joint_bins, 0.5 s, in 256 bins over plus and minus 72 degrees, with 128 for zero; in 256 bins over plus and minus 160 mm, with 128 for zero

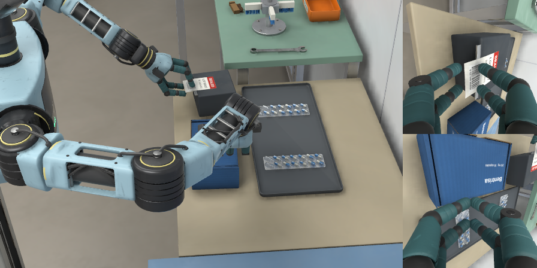R joints 94 36 -102 89 113 -50 -36, 541 -35 932, 11 56 -82, 16 81 57, 0, tips 18 -5 130, 19 8 130, -19 7 130, -19 -7 130. L joints 99 87 -126 131 -155 43 71, 481 310 879, 72 -5 -70, 69 -5 72, 22, tips 19 19 131, 19 -19 131, -19 -19 131, -19 19 131. Torso joints 669. Base. Camera 227 -1233 1961, 15 76 -63, 98 -21 -3

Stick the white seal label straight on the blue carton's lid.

128 128 128 128 128 128 128 0 128 128 128 128 128 128 128 128 128 128 128 128 128 128 128 128 128 128 128 14 128 121 128 128 135 128 128 135 128 128 121 128 128 128 128 128
